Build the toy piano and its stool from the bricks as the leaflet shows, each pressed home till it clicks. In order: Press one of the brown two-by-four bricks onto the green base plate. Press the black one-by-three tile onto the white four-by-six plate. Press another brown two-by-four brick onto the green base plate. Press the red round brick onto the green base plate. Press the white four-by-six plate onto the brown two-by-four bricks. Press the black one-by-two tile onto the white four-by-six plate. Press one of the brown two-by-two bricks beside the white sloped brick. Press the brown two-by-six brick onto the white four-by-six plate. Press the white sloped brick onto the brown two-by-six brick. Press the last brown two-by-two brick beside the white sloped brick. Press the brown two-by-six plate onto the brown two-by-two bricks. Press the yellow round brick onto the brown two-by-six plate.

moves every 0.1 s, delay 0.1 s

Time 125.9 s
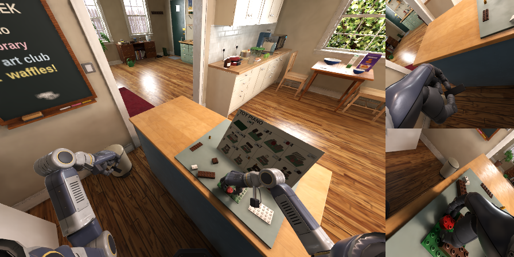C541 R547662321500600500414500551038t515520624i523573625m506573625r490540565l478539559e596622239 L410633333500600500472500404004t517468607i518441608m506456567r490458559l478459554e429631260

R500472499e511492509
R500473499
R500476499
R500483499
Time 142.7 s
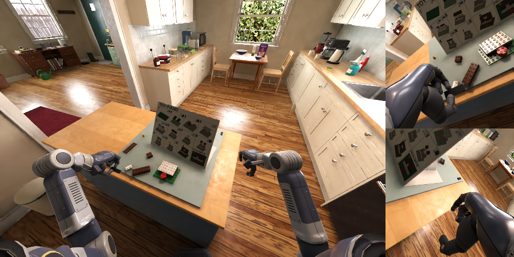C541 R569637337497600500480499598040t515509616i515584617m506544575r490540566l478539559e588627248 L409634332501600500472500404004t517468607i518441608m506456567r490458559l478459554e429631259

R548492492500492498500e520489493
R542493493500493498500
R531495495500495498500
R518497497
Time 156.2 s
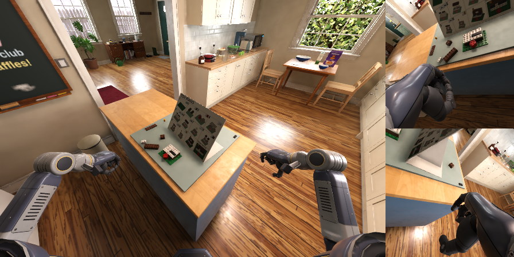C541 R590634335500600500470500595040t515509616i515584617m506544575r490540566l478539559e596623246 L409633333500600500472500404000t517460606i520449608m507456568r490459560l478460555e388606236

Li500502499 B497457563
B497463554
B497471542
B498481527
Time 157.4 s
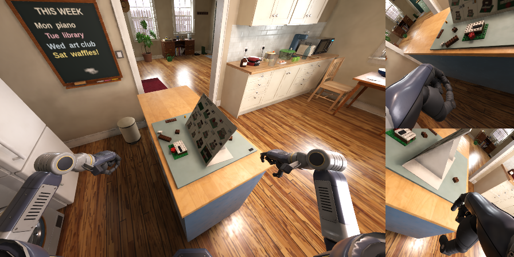C541 R589634334499600500470500595040t515509616i515584617m506544575r490540566l478539559e594623245 L409633332500600500472500404000t517460606i520449608m507456568r490459560l478460555e386606236

B503477517
B502491507
B503493501
B507485499
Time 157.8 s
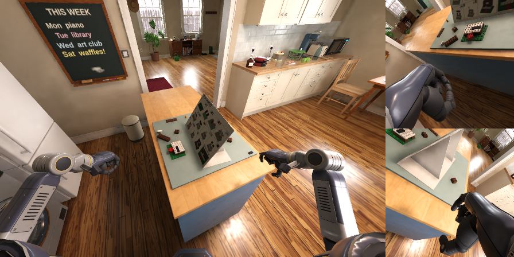C541 R589633334500600500469500595040t515509616i515584617m506544575r490540566l478539559e597623245 L409634332501600500472500404000t517460606i520449608m507456568r490459560l478460555e389606235

B511473499
Li500501499 B515462499
B519453500
B522448500
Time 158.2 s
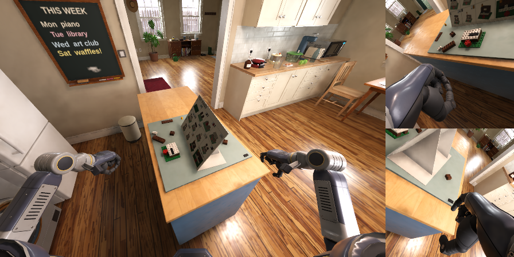C541 R591634334500600500470500595040t515509616i515584617m506544575r490540566l478539559e597623245 L410634333501600500472500404000t517460606i520448608m507456568r490459560l478460555e389606236

B523444500
B524441500
B524441500
B524442499
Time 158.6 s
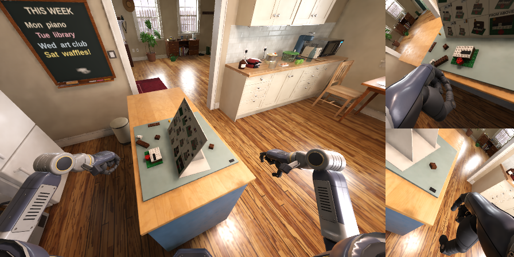C541 R590634334500600500469500595040t515509616i515584617m506544575r490540566l478539559e597623245 L410634332501600500472500404000t517460606i519448608m507456568r490459560l478460555e389606235

B522445499
B520451500
B517458500
B514466500
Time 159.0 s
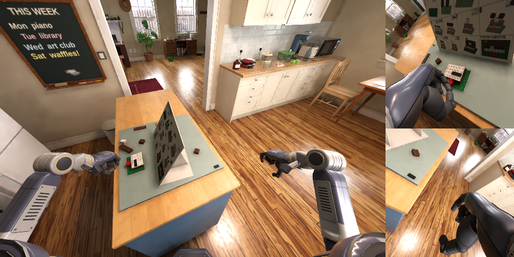C541 R589634334499600500469500595040t515509616i515584617m506544575r490540566l478539559e592623243 L409633332500600500472500404000t517460606i519448608m507456568r490459560l478460555e385606234

B510476500
B506486500
Li500502499
hold
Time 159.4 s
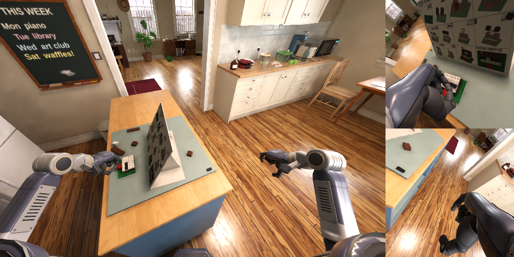C541 R589634334500600500469500595040t515509616i515584617m506544575r490540566l478539559e595623244 L409634332500600500472500404000t517460606i519448608m507456568r490459560l478460555e387606234

hold
hold
hold
hold
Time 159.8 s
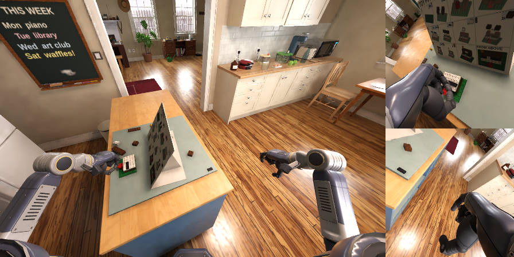C541 R590634334500600500469500595040t515509616i515584617m506544575r490540566l478539559e597623245 L410634332501600500472500404000t517460606i519448608m507456568r490459560l478460555e389606235

hold
hold
hold
L511494501500499500500t500499499i500501499m500500501
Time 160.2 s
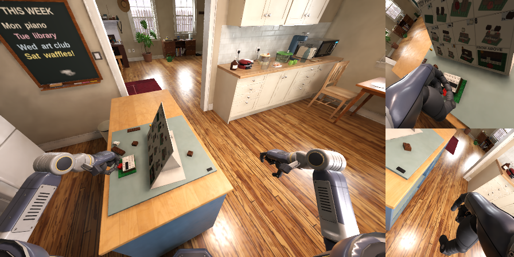C541 R590634334500600500469500595040t515509616i515584617m506544575r490540566l478539559e596623245 L410634332500600500472500404000t517460606i519448608m507456568r490459560l478460555e389606235

L524487505500497499500t500505501i500494500m500500502r500500502l500500502
L535480507500495499500t500512502i499486501m500501504r500500503l501502503
L543476509500494499500t500513501i498483501m500502504r500499503l501501503
L546475509500494498500t500511499i498488500m499500505r500500502l501501503e496490537
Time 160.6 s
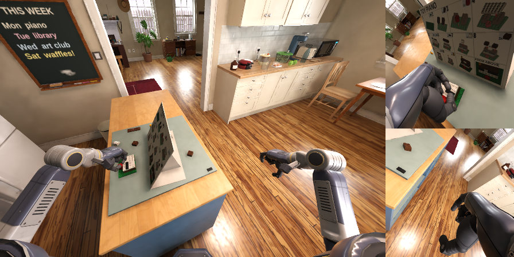C541 R590634334500600500469500595040t515509616i515584617m506544575r490540566l478539559e596623245 L424626336502600500478500402008t517470607i518436608m507457571r490458563l479461557e387605245

L545475509500494498500r500500502e497487541
L545475509500494498500e501486546
L546475509500494498500r500501501l500500501
L546475509500495498500t500499501i500501500r500501501
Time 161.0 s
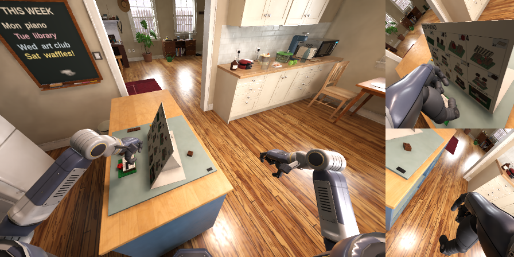C541 R590634334500600500469500595040t515509616i515584617m506544575r490540566l478539559e596623245 L444615340505600500487500401017t517475606i517431608m506457574r490459565l479461559e388599265

L545475510500494498500
L545475510500494499500e520478552
L546475509500494499500e523476550
L545475509500494498500e530476547
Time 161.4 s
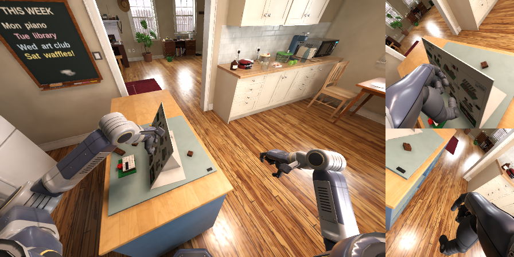C541 R590634334500600500469500595040t515509616i515584617m506544575r490540566l478539559e596623245 L465604345507600500496500400016t517475607i517431608m506457574r490459566l479461560e397589288

L545475509500494498500e534477543
L545475509501494498500e538476538
L545476509501494498500e542475534
L546481509500494498500e544478529
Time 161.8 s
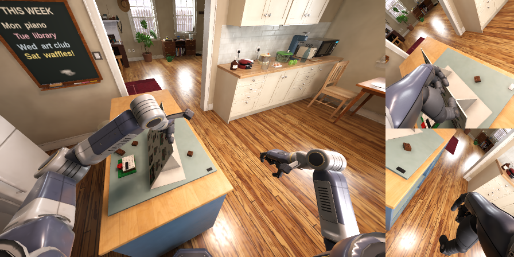C541 R590634334500600500469500595040t515509616i515584617m506544575r490540566l478539559e596623245 L485593349510600501506500400015t517474607i517431608m506457574r490459566l479461560e413578305

L547490508500494498500e545484523
L541510506501493498500e538497514
L533531503501492498500
L524543501501493497500
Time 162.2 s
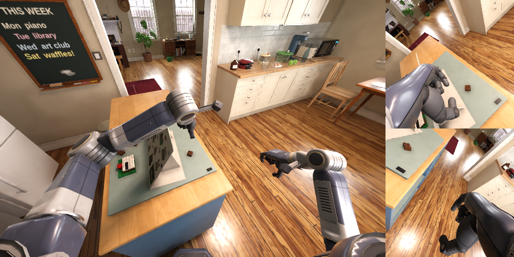C541 R589634334500600500469500595040t515509616i515584617m506544575r490540566l478539559e596623245 L502595352512599502515500401015t517474607i517431608m506457574r490459566l479461560e427575311

L518547499501494497500
L515549498501494498500e511524495
L515550499501494498500e512521495
L516549499501494498500e513522493
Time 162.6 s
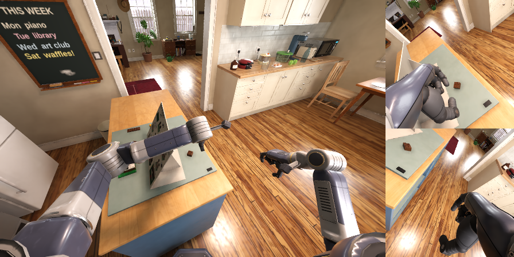C541 R589633334500600500469500595040t515509616i515584617m506544575r490540566l478539559e596623245 L512619353515599504526500403015t517474607i517431608m506457574r490459566l479461560e436588310

L516549498501495498500e515522492
L516549499501495498500e516521492
L515549499501494498500e518520492
L515548499501494499500e520518492
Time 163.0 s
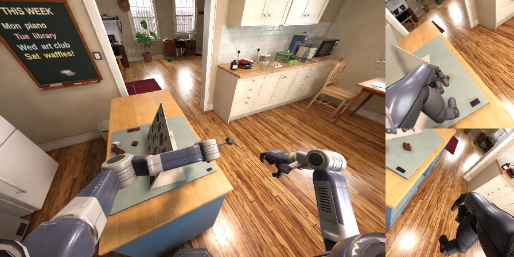C541 R589634334500600500469500595040t515509616i515584617m506544575r490540566l478539559e596623245 L519642353517598506534500406015t517474607i517431608m506457574r490459566l479461560e443597306

L514545499501495499500e520516492
L511536499501496498500e516511493
L507524499501497499500
L502511499
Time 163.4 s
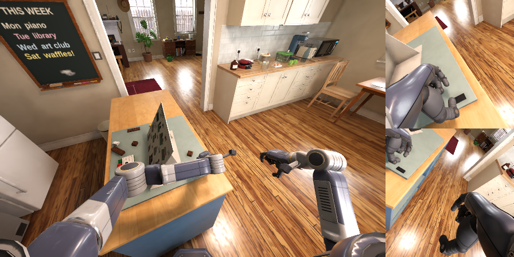C541 R589634334500600500469500595040t515509616i515584617m506544575r490540566l478539559e595623244 L524658353517598508540500408015t517474607i517431608m506457574r490459566l479461560e450602303

L500502498
hold
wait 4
L498498499
hold
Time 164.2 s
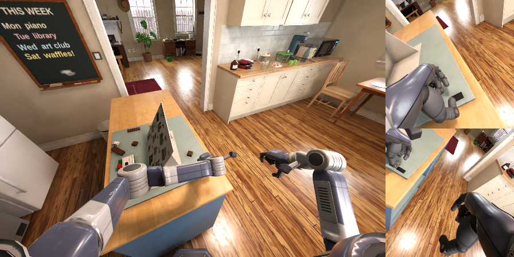C541 R589634334500600500469500595040t515509616i515584617m506544575r490540566l478539559e596623245 L525659353517598508540501409015t517474607i517431608m506457574r490459566l479461560e450603303

L498499500
hold
L499499499500499499500
L500505499500500499500
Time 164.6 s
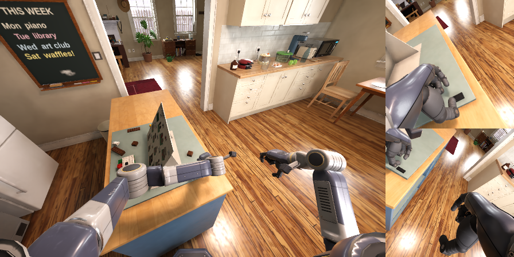C541 R589634334500600500469500595040t515509616i515584617m506544575r490540566l478539559e596623245 L524659353518598508541500409015t517474607i517431608m506457574r490459566l479461560e450603303

L500514499
L500519499
L500518499
L500516499
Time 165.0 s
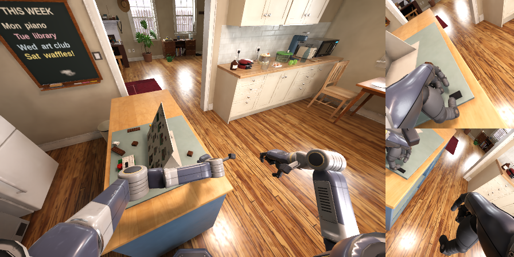C541 R589634334500600500469500595040t515509616i515584617m506544575r490540566l478539559e596623245 L525665353518598508540500409015t517474607i517431608m506457574r490459566l479461560e451605301

L500516499
L499512498
hold
L499501499
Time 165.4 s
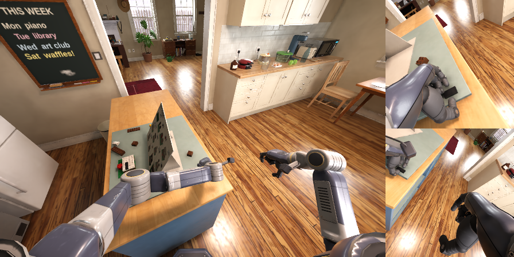C541 R589634334500600500469500595040t515509616i515584617m506544575r490540566l478539559e595623245 L525671353518598508540500409015t517474606i517431608m506457574r490459566l479461560e452607300

Lt500497500i501504500
Lt500496500i501505500
hold
Li500505500
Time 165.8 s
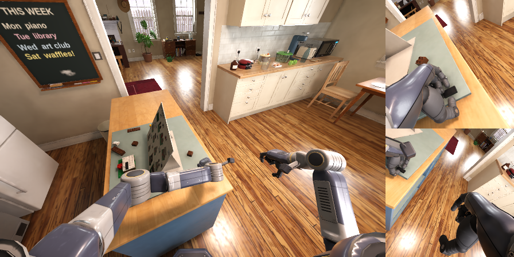C541 R589634334500600500469500595040t515509616i515584617m506544575r490540566l478539559e596623245 L525671353518598508540500408011t517472606i518436608m506457574r490459566l479461560e453607300

Lt500497500i500505500
Lt500497500i500505500
Lt500496500i501505500
Lt500496500i501505500
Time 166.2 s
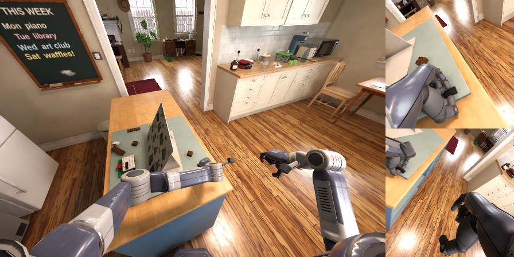C541 R589634334500600500469500595040t515509616i515584617m506544575r490540566l478539559e596623245 L525671353518598508540500409007t518470606i518440608m506457574r490459566l479461560e453607300

Lt500496500i501505500
Lt500499500i500501499
Lt500497498i500503497m500500498r500500498l500499498
Lt501495497i501505496m500500497r500500497l501500497
L498500499l501500497
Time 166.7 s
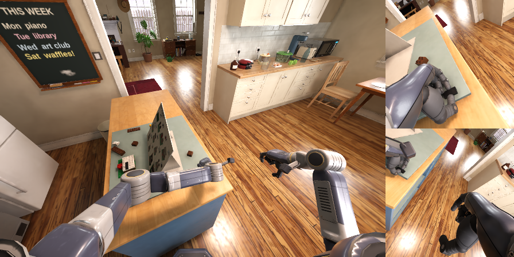C541 R589634334500600500469500595040t515509616i515584617m506544575r490540566l478539559e596623245 L525671353518598508540500409004t518468606i518441608m506457573r490459565l479461559e453607300

L498496500t500496498m500500497r500500497l501500497
L499493500t499497498m500500497r500500497e499495504
L500490499t499499499i500504498m500500497l500500498
L499488499t499500499i500503499m500500497r500500497l500499498
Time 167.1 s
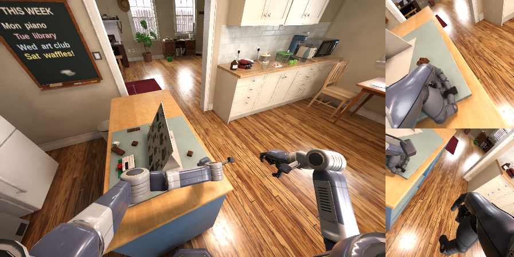C541 R589634334500600500469500595040t515509616i515584617m506544575r490540566l478539559e596623244 L525668353518598508540500408004t518467606i519441608m506457569r490460561l479461555e452605301

L499481499m500500497r500499498
L499474499m500499498
L499472499
L499475499e497490507
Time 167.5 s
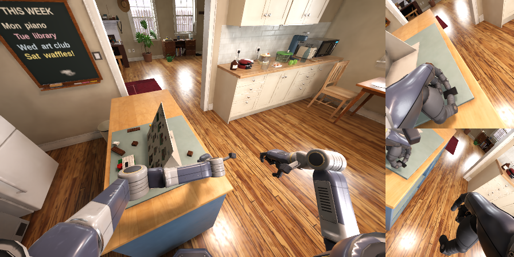C541 R589634334500600500469500595040t515509616i515584617m506544575r490540566l478539559e596623245 L525658353518598508540500409005t518468606i518441608m506456566r490459559l479460554e451603303

L499485499
L499494499
hold
hold
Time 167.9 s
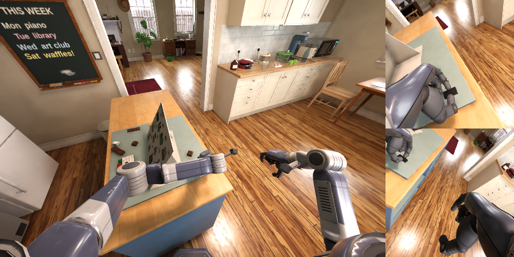C541 R589634334500600500469500595040t515509616i515584617m506544575r490540566l478539559e596623245 L525654353518598508540500409005t518468606i518441608m506456566r490459559l479460554e450601304

Ri500501500
Rt500498502i501504503m500500504
Rt501491506i503510507m499503522
Rt499485507i505514507m499524542
Rt499483504i506513504m500548543
Rt501488501i506507502m501557527
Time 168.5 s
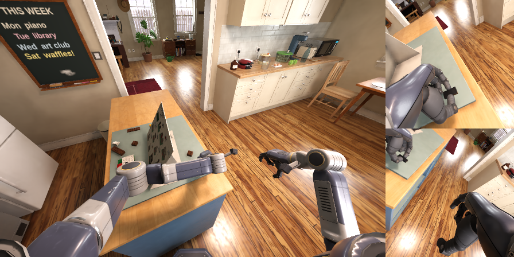C541 R589634334500600500469500595064t515497623i519598624m505555608r490540566l478539559e596623245 L525654353518598508540500409005t518468606i518441608m506456566r490459559l479460554e450601304

Ri504504500m501537508
Rt500497500i502503500m501520501
hold
hold
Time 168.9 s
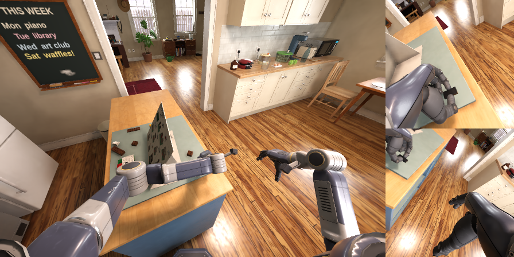C541 R589634334500600500469500595096t516488623i523604625m506602625r490540566l478539559e596623245 L525654353518598508540500409005t518468606i518441608m506456566r490459559l479460554e450601304

R486502505500496500500t500511502i500493501m500492500 L499485499500502500500
R473505512500492500500t500517502i500488501m500488500 L498469499500504500500
R462507518500490500500t500515501m500489500 L498457500499505501500
R456508521500488500500t500510500m500488500 L498450499499505502500e497477512
